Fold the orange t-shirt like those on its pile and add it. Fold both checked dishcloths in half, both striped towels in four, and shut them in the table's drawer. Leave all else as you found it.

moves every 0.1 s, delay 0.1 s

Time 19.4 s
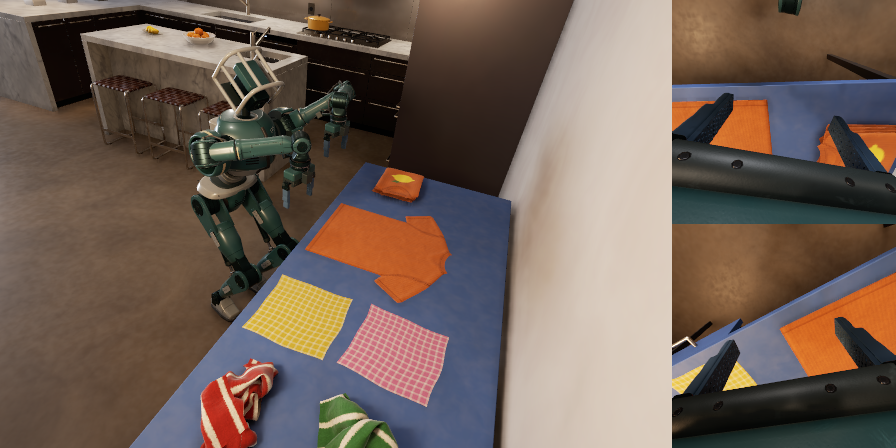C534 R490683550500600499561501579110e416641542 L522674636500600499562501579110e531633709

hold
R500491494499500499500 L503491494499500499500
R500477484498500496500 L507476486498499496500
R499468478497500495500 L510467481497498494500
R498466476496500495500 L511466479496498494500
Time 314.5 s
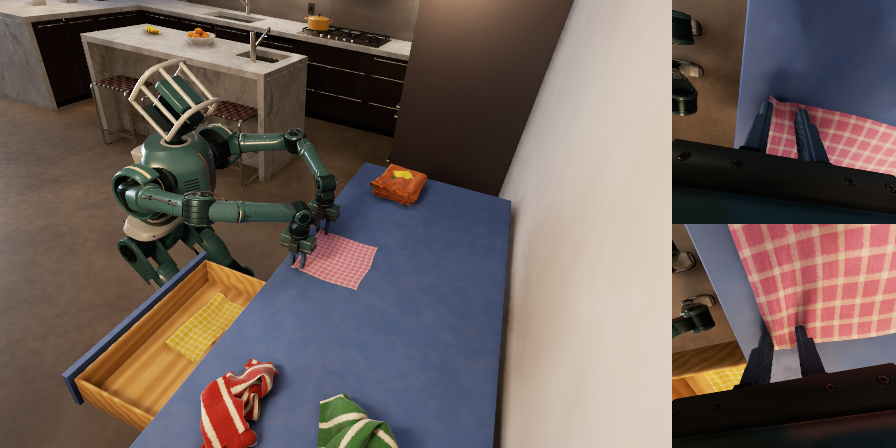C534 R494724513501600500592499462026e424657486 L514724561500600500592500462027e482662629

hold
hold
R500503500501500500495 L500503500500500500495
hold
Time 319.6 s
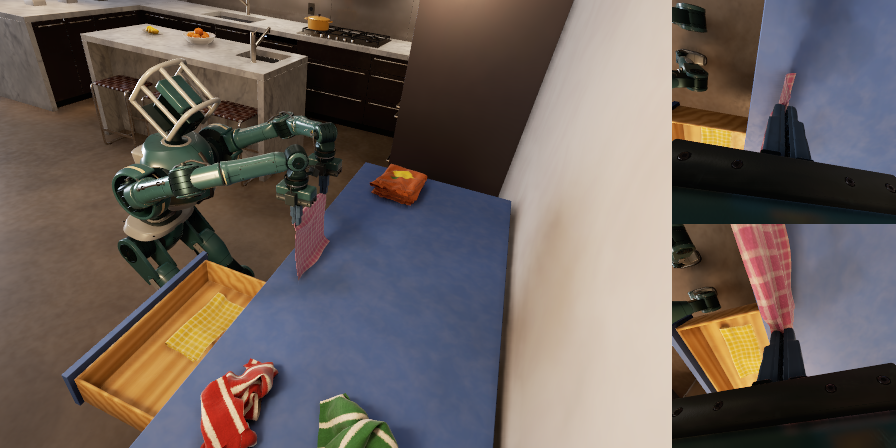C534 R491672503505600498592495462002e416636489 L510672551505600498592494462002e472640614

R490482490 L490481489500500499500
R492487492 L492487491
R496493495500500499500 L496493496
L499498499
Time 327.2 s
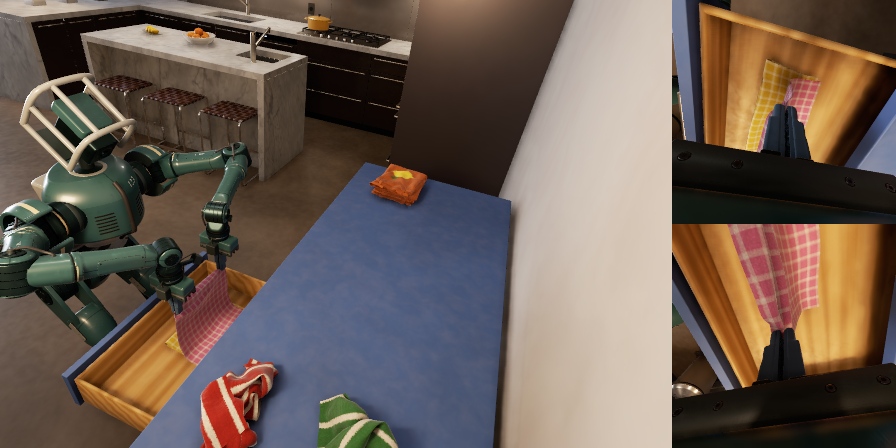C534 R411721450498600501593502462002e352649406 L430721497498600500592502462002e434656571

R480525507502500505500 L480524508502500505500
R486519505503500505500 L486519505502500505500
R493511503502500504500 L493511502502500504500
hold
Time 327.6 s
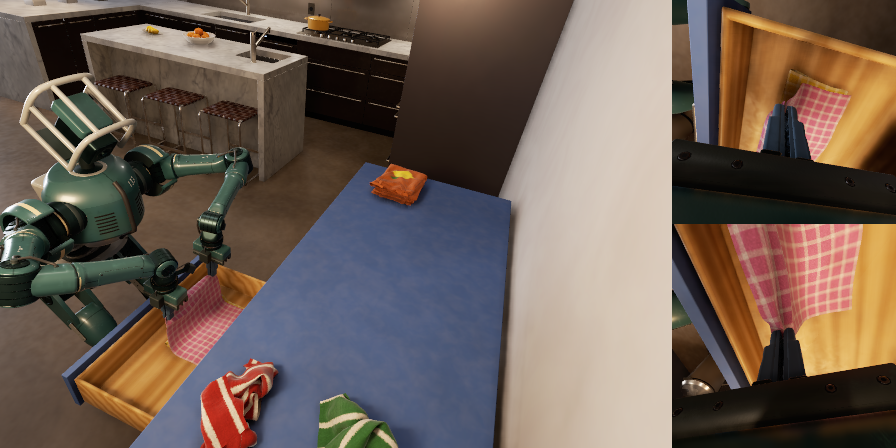C534 R403731453491599504592510462002e352654404 L422731500491600504592510462002e435661572

hold
hold
hold
hold
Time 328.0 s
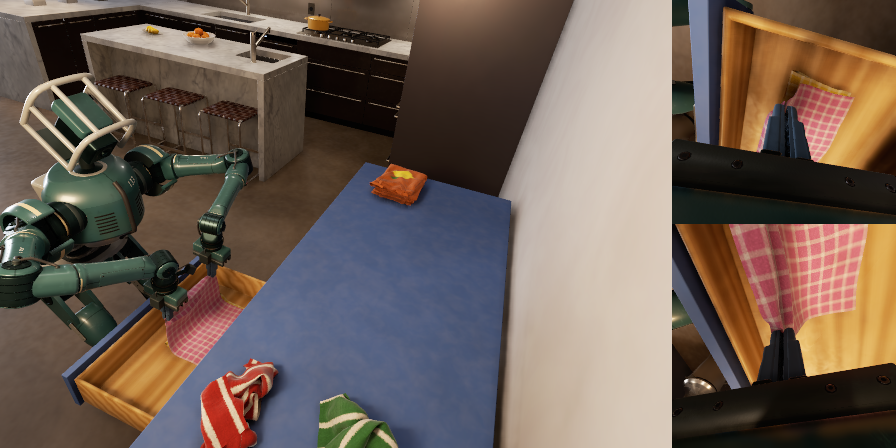C534 R403731453490599504592511462002e353654404 L423731500490599504592511462002e436662571

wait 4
R499500500
R499501500 L499501500
R499505499500500501500 L499505500500500501500
R499509499501500503500 L500510500501500503500
R499513499501500504500 L501514499501500504500
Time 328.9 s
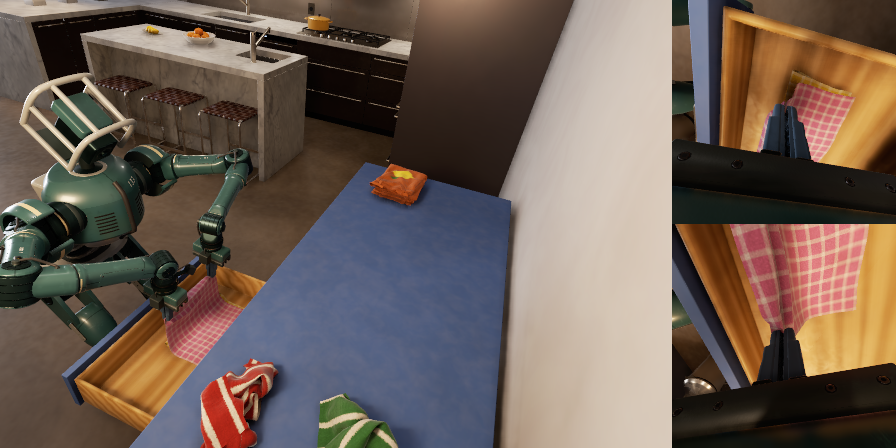C534 R402732453490599504592511462002e353655404 L422732500490599504592511462002e436662571

R499516499502500504500 L501516498501500504500
R501518499502500504500 L503518498502500504500
R504518498501500504500 L507518497502500504500
R508517496501500504500e510507505 L510518495501500504500
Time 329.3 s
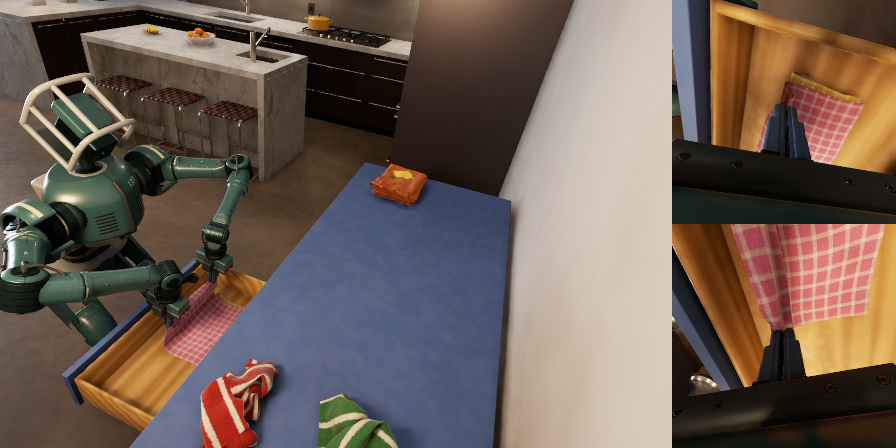C534 R402738452484598507591518463002e355659404 L423739500484598507591517463002e436667569

R510517494501500504500 L512516494501500504500
R512516493501500503500 L514515494501500503500
R513514493501500502500 L514514493501500502500
R514513493501500501500 L515513493
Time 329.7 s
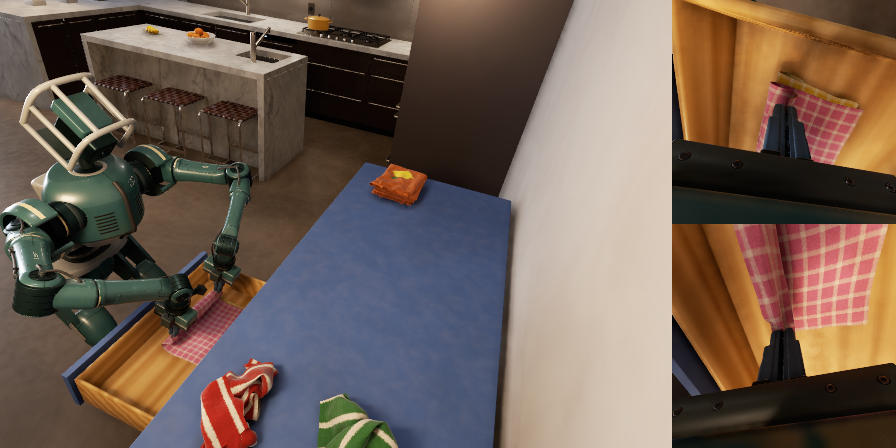C534 R407746450478597509590524463002e360663406 L428746497478597509590524463002e436673564

R515512493 L515513493500500501500
R514511494500500501500 L516511494
R513509495 L514508495
R511507496 L511506496
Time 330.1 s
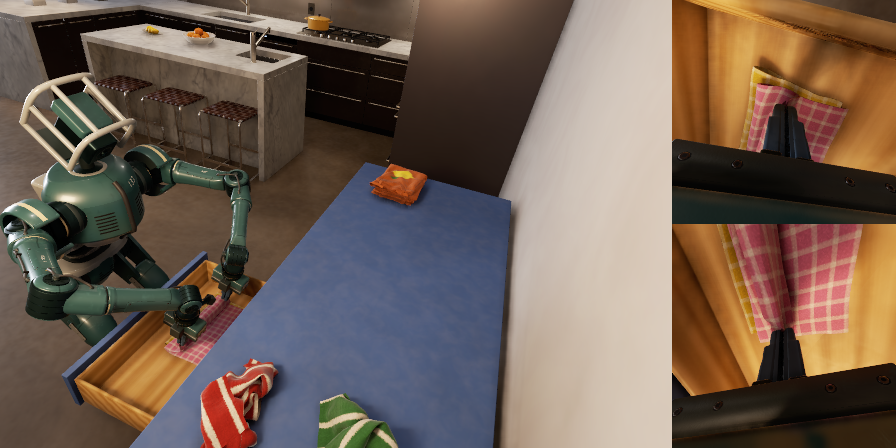C534 R413751447476597510589526463002e364668409 L435752494476597509589526463002e435678559

R507504497 L508504497501500500500
R504502498 L504502498
hold
L500500500
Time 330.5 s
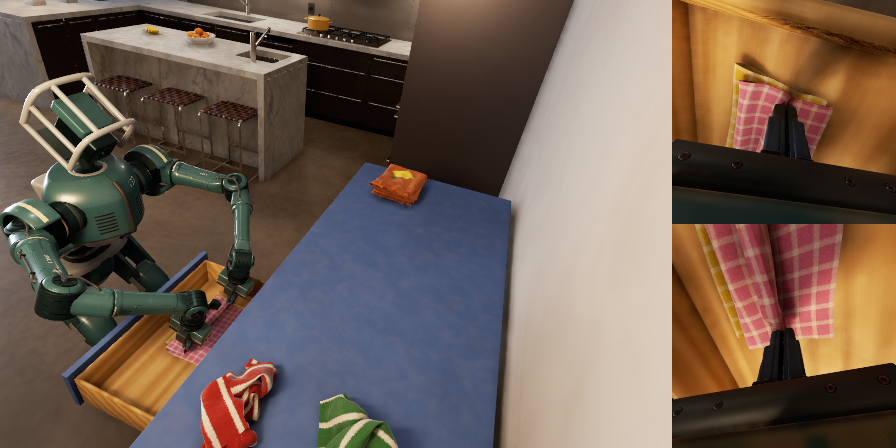C534 R416753445476597510589526463002e367670410 L438753492476597510589526463002e435679557

hold
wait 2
R500499499500500500510 L501499500500500500510
R501499499500500500518 L501499500499500500518
R501499500500500499500 L501499499499500499500
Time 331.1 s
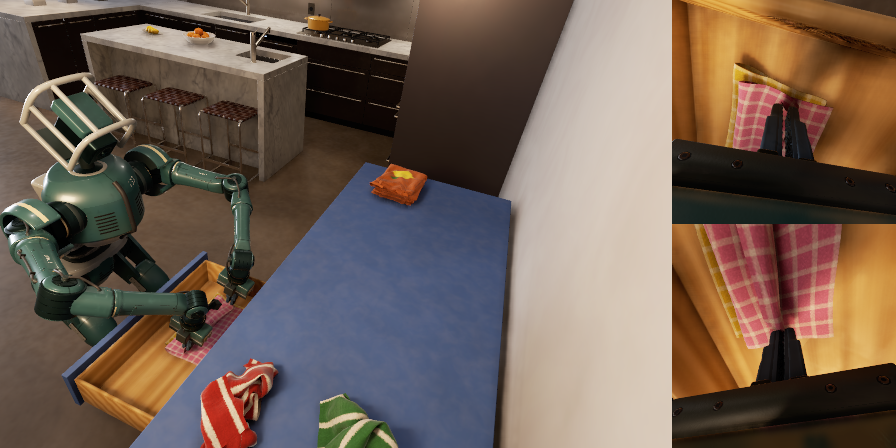C534 R416753445476597510589526463008e367670410 L439753492476597510589526463010e435679557

R501499500500500499518 L501499499500500499516
R501498500 L501499500
R501499500499500499511 L501499500500500499512
R501499500 L501499500
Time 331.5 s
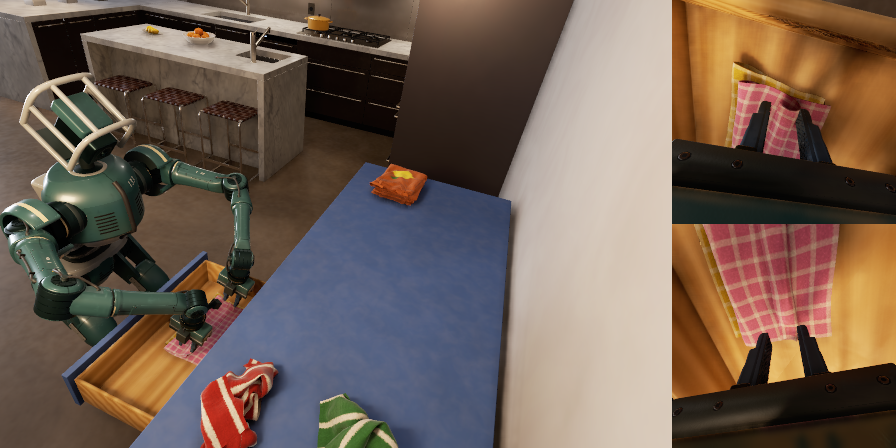C534 R417753445477597510590525463034e366670410 L439753492477597510590524463035e435679557

R501499499500500499511 L501499500499500499511
R501499499500500499500 L501499500
R501497500 L501497500500500499500
R502491500499500497500 L502491499499500497500
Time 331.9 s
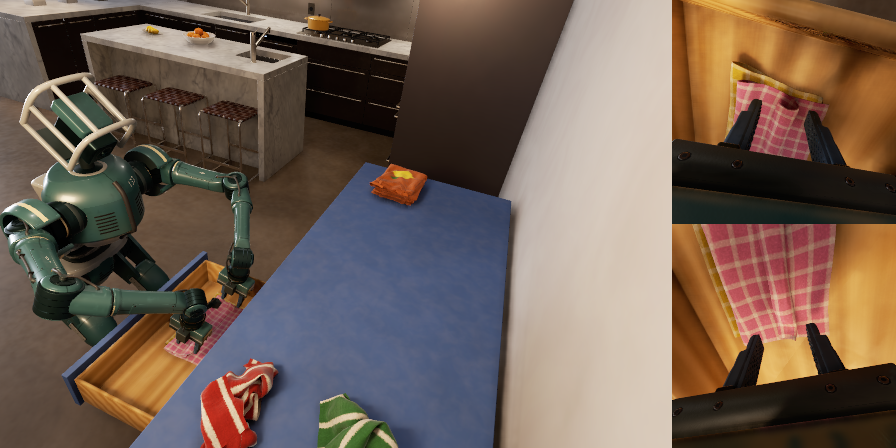C534 R417752445479597509590523463050e366669410 L439752492479597508590523463050e435678557

R503485499498500495500 L503485499498500495500
R503482499498500495500 L503482499498500495500
R503483499498500495500 L502483498498500495500
R502490499 L502490499
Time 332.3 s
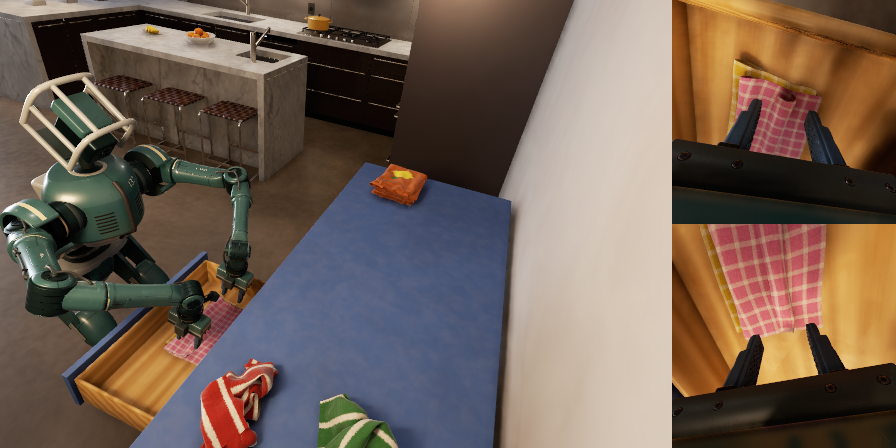C534 R419746445485599506591516463050e364665409 L440746491485599506591516462050e435674559

L501497500
hold
L500500500
R499500500500500500495 L499500500500500500495
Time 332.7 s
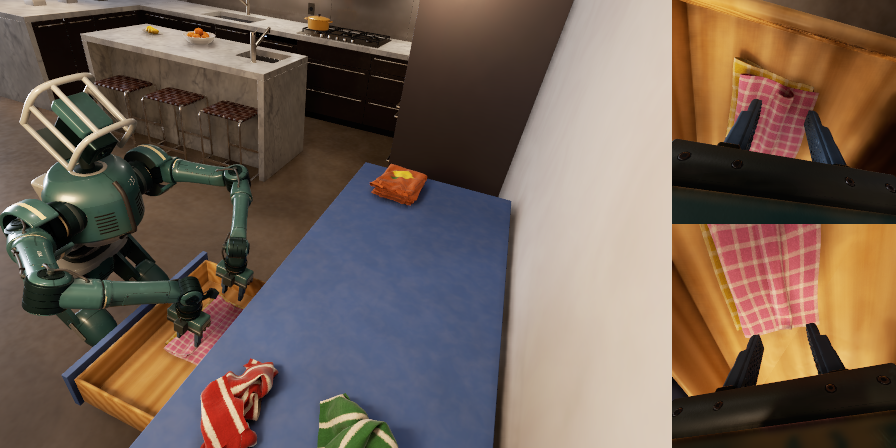C534 R419744444487599505592514462050e363664408 L441744491487599505592514462050e435672560

R497500502500500499500 L497500501500500499500
R494501503499500498487 L494501502500500498490
R492502504499500497500 L490502503499500497500e500492505
R490503505499500496476e494494496 L487503503498500497490e500493506
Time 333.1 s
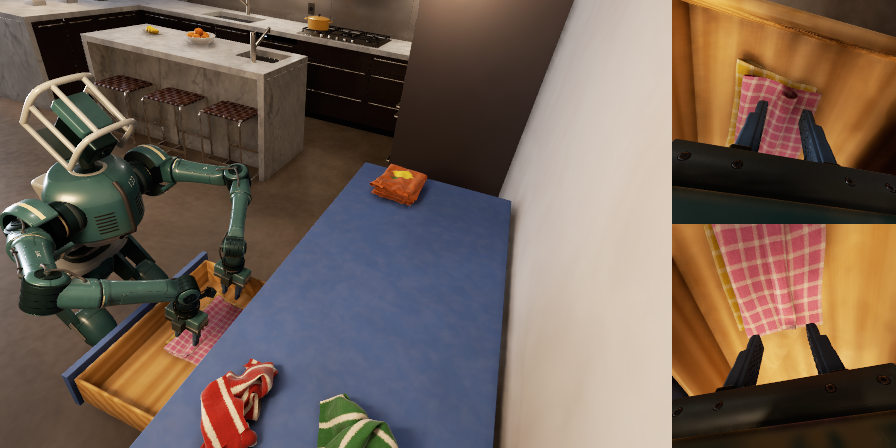C534 R417744445489599504592512462047e362663408 L439744492489599505592512462037e436672561

R489504505498500496500 L487504503498500496500e501498506
R489506506498500496483 L488506503498500495488e501500505
R490508505498500495500 L489508502499500495500e500499503
R492509504498500495496 L491508502499500496495e500500503
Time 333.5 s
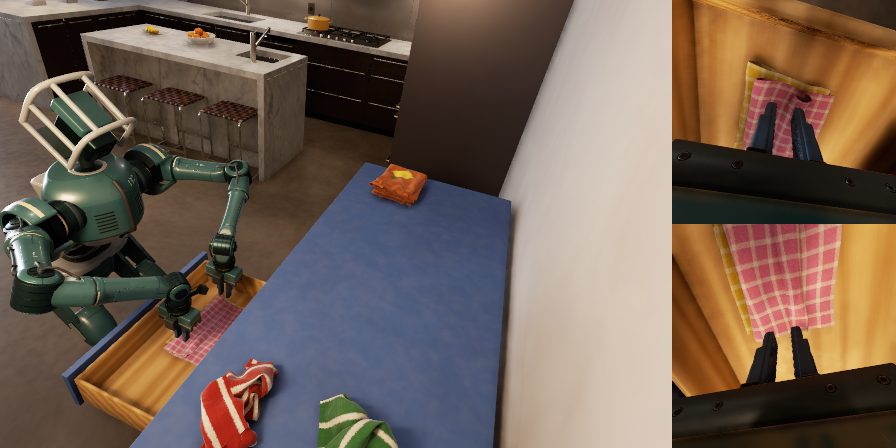C534 R412747448495600502592505462016e360661406 L433747493496600502592504462016e436670564

R494509503499500496500 L492509502498500496500e500499502
R496510503499500496500 L493510502498500496500e500499500
R496514502499500496500 L495513501499500496500e500503498
R497515501499500497500 L497515500499500497500e500506497
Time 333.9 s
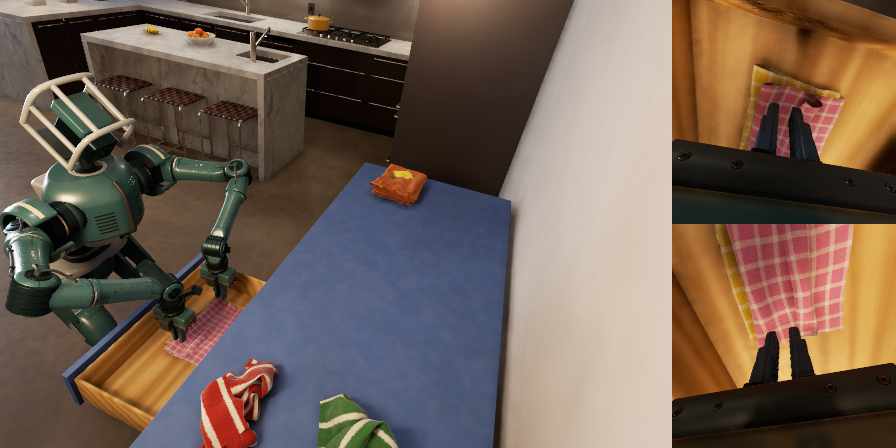C534 R410751449502600499592498462013e358662405 L430751494502600499593498462013e436669565

R498514501499500498500 L498514500499500498500e500507498
R500511501 L499512500
R500509500 L500510500
R500507499 L500507500
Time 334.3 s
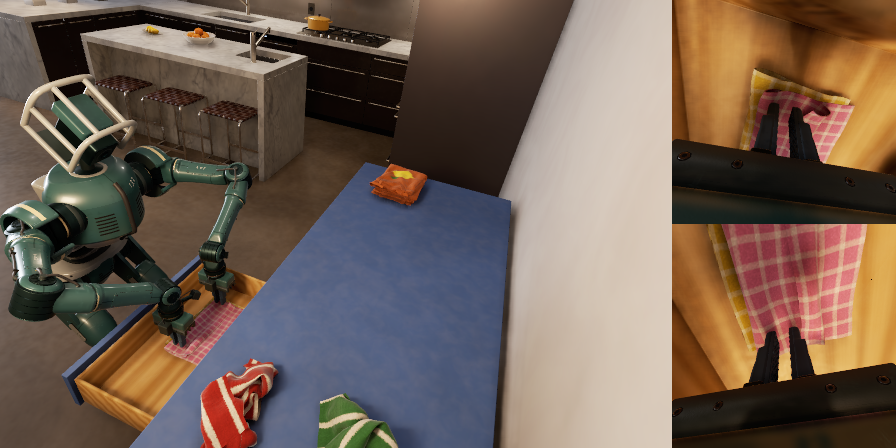C534 R409757450505600498592495462013e359665405 L429757494505600498592495462013e436672564

R500504500 L500504500
hold
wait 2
R500501500 L500501500
R500502500 L500502500
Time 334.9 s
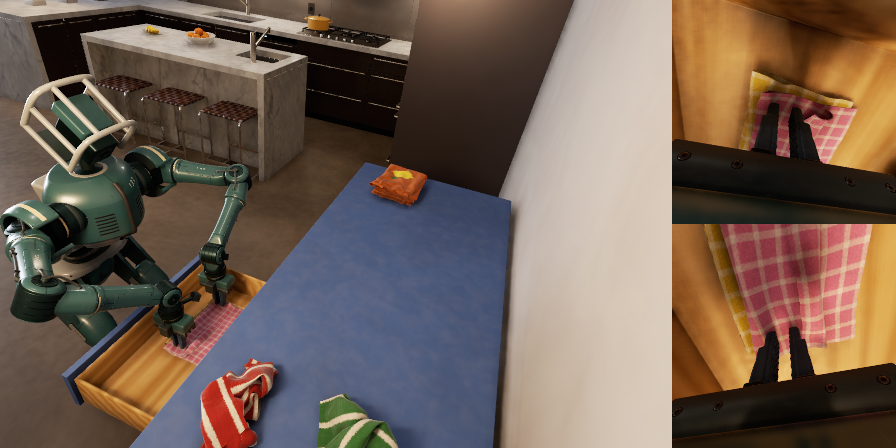C534 R409758450505600498592495462013e359666405 L429758494505600498592495462013e436673563

R500502499 L500502500
R501502499500500500506 L500502500500500500506
R502502499 L502501499
R503501500500500500512 L503500499500500500512
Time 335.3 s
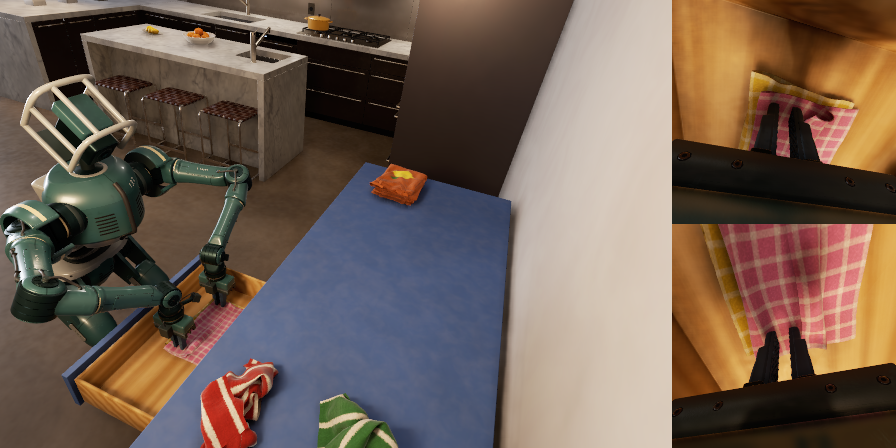C534 R410759449505600498592495462015e359666405 L429759494505600498592495462015e436674563

R503500499 L503500499
R503499499500500500506 L504500499500500500506
R504499499 L504500499
R504500499500500500507 L504500499500500500507
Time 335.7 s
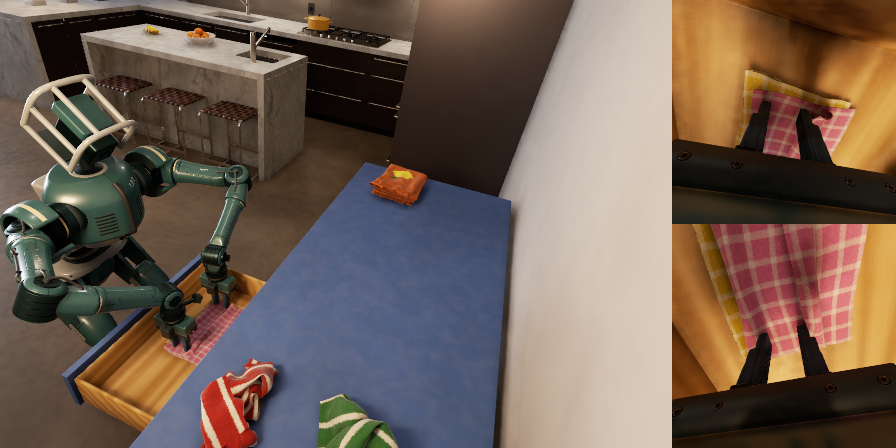C534 R411759449505600498592495462033e360667406 L431759494505600498592495462033e436674563

R503500499 L503500498
R503500499500500500507 L503500498500500500507
R504500498 L504499499
R504500498500500500506 L504499499500500500506
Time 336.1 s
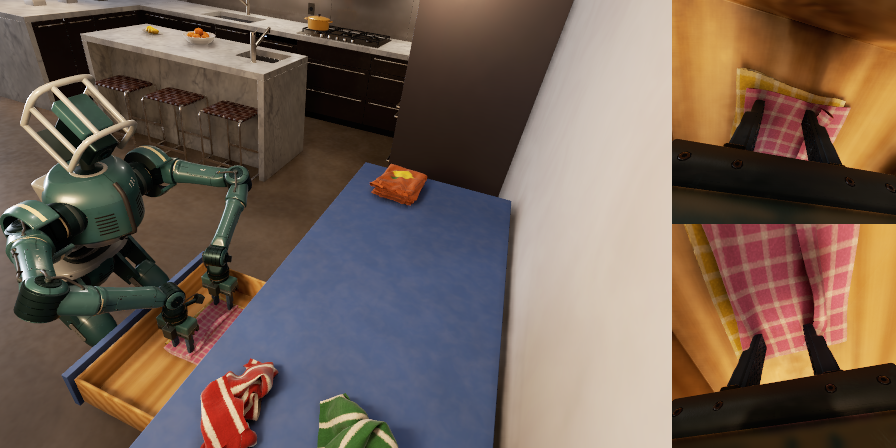C534 R412759449505600498592495462047e360667406 L432759493505600498592495462047e436674562

R503500499 L504500499
R503500499500500500507 L503500499500500500507
R504500499 L503500499
R504500498500500500507 L503500498500500500507
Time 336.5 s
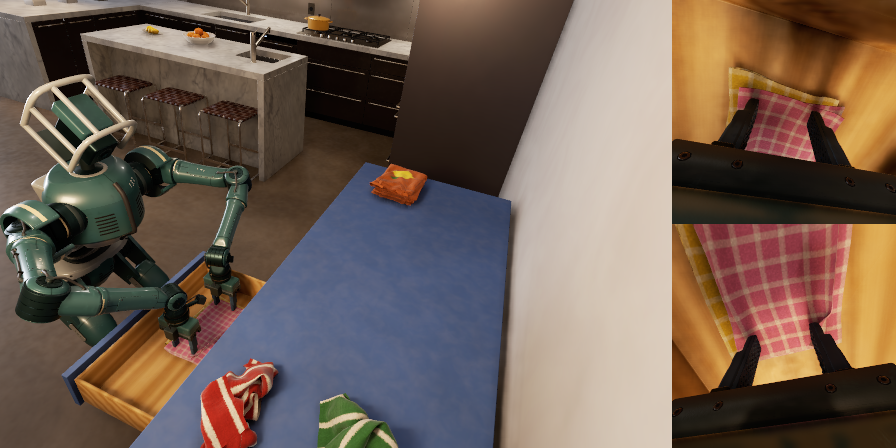C534 R414759448505600498592495462060e361667406 L434759492505600498592495462060e436675562

R503500498 L504500498
R503500499500500500507 L504500499500500500506
R503500499 L503500499
R504500499500500500506 L503500499500500500507
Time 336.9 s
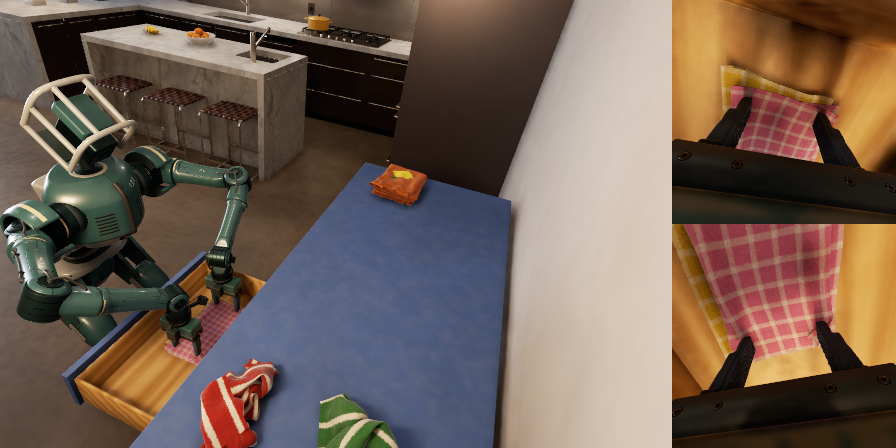C534 R415759447505600498592495462074e361667407 L436759492505600498592495462073e436675562

R504500498 L503500498
R503500498 L503500499
L502500499
L501500500
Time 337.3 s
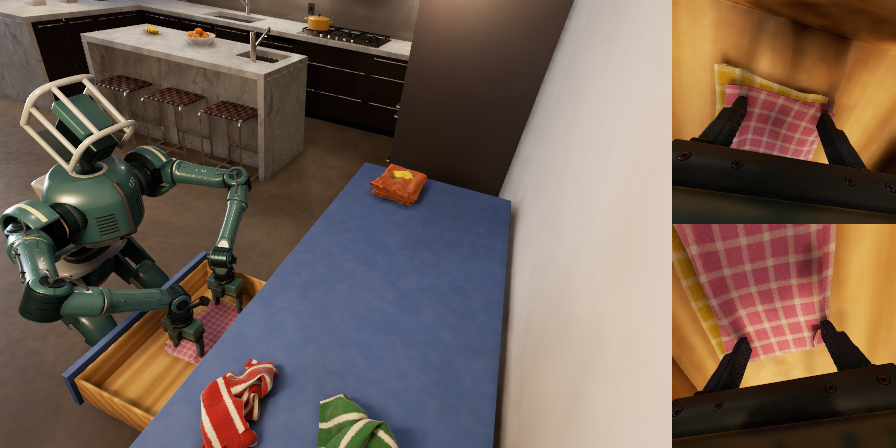C534 R417759446505600498592495462080e362668407 L437759491504600498592495462080e436675561

hold
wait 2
R500496500 L500495500
R500492500500500501500 L500489500500500501500
R501489500 L500485500501500502500
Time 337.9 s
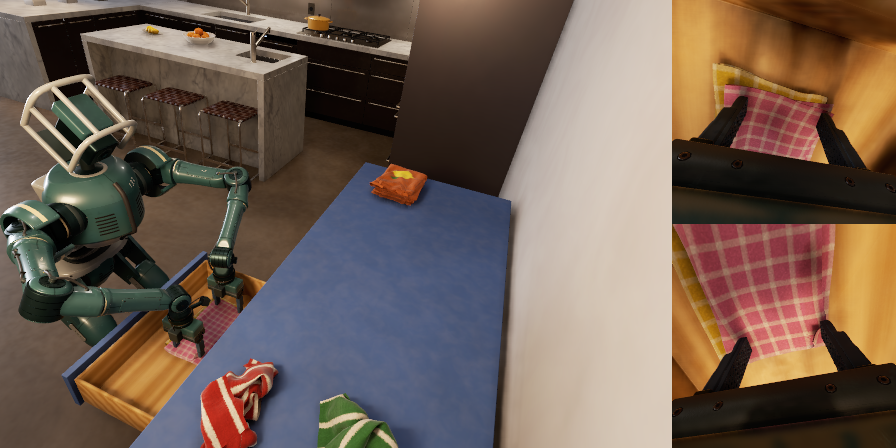C534 R417758446505600498592495462080e362667407 L437758491505600498592495462080e436675561

R501489500 L500485500501500503500
R500490500501500501500 L500486500501500503500
R499492500 L500488500
R500495500 L500493500
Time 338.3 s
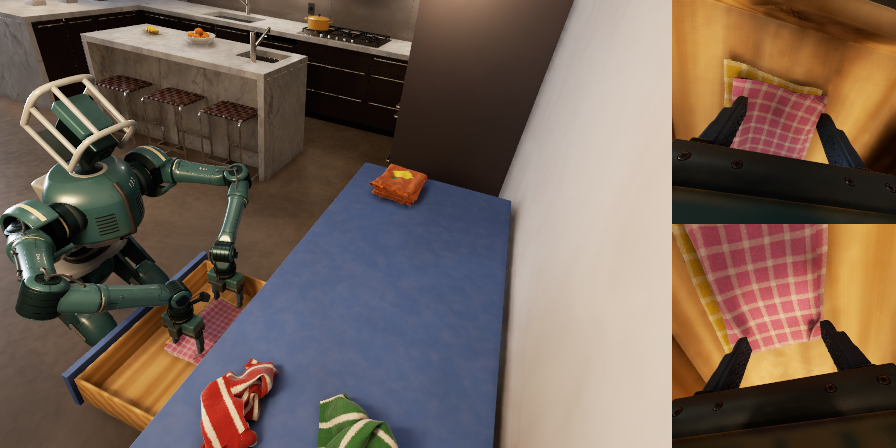C534 R417754446504600499592496462080e361665406 L437752491501600499593499462080e436672562

hold
hold
hold
R497502500500500501490
R494503499500500501480
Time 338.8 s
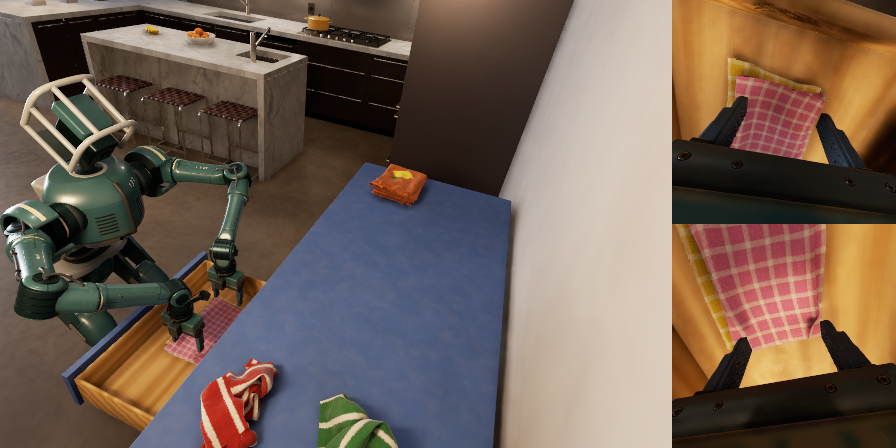C534 R417752446503600499592497462080e360665406 L437750491500600500593499462080e436671562

R493503497500500501500
R493503497501500501481
R493503497501500502500
R493504498
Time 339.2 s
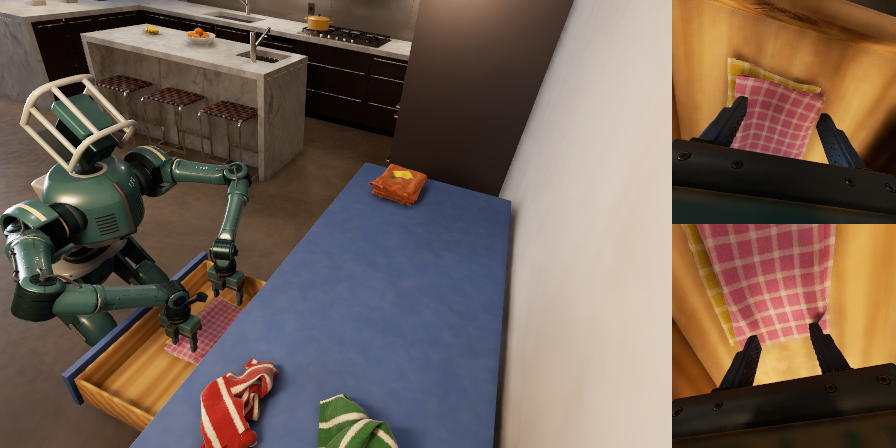C534 R414754446502600500592498462051e359665405 L437750491500600500593499462080e436671562

R496505499500500501500
R499507500
R500508500
R500508500
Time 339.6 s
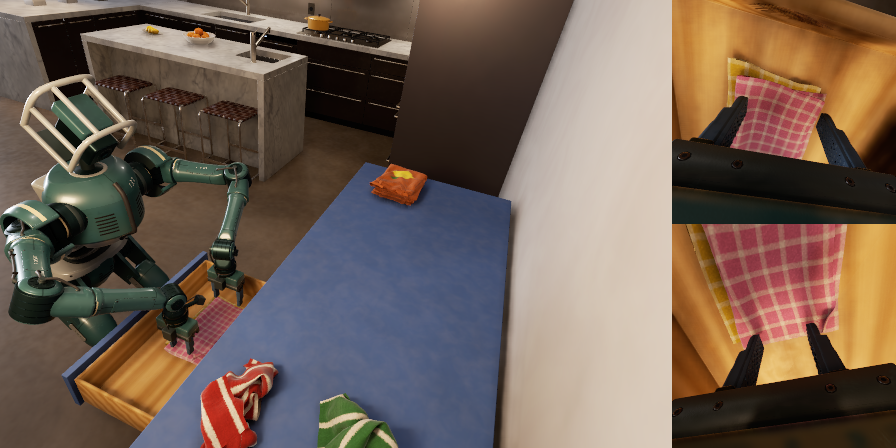C534 R413756445500600500592500462050e358667405 L437750491500600500593499462080e436671562

R500508500
R500507500500500500504
R501504500
R502502499500500500506
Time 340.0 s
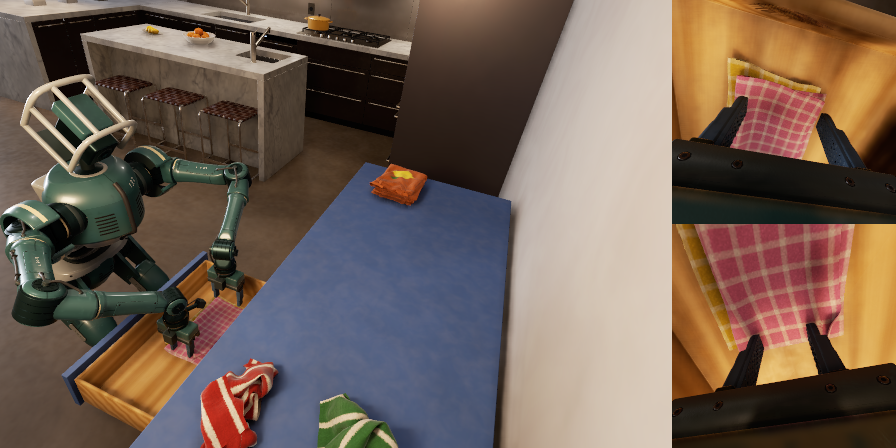C534 R412759445500600500592500462054e359669405 L437750491500600500593499462080e436671562

R503501499
R503500499500500500505
R503500499
R502500499500500500505
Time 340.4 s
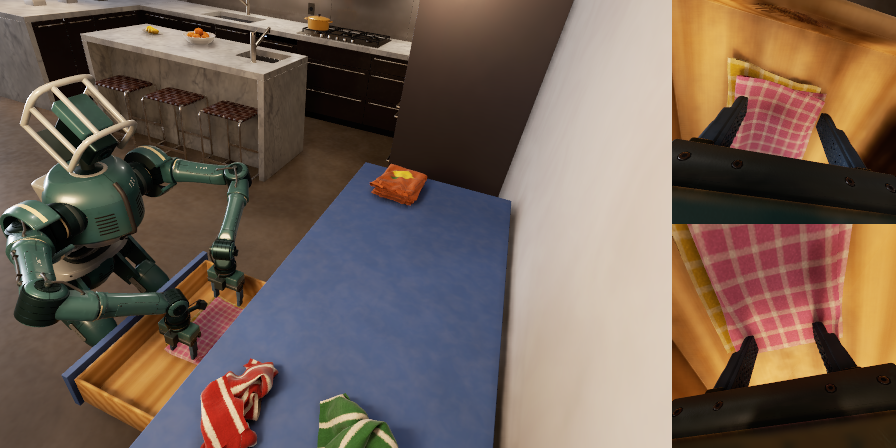C534 R414760445500600500593500462065e360669405 L437750491501600500593499462080e436671562

R502500499
R503500499500500500505e502497502
R503500499
R503500499500500500504
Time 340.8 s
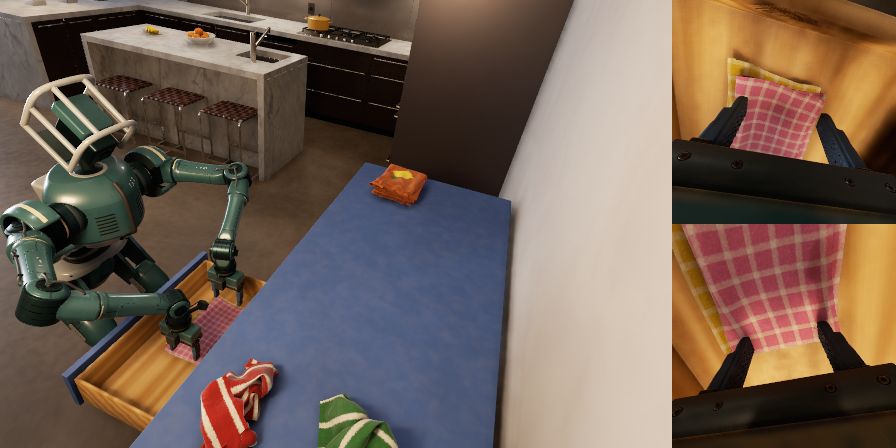C534 R415760444500600500592500462075e360669406 L437750491501600500593499462080e436671562

R502501499
R502501499
hold
hold
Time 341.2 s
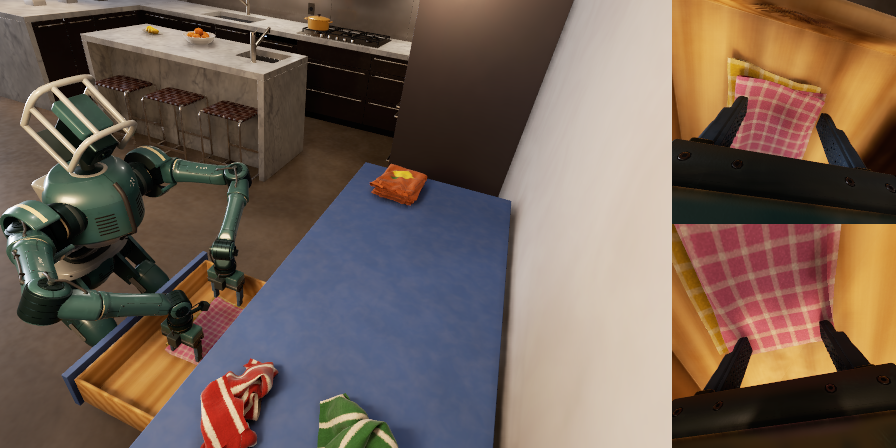C534 R416760444500600500593500462079e361669406 L437750491501600500593499462080e436671562

hold
R500489501 L500494501
R499478501 L499486501
R499469501 L497480501
